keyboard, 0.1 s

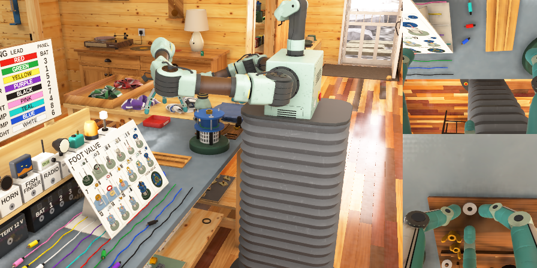R -1 781 2159, 0 100 0, 78 0 63, 31, tips 0 -23 147, 20 11 147, -21 12 146. L -153 518 1632, 0 100 0, -13 0 99, 142, tips 0 88 144, 76 -44 143, -76 -44 143. Base. Camera 1601, 0 36 93, 100 1 0

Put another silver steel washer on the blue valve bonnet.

R> f5
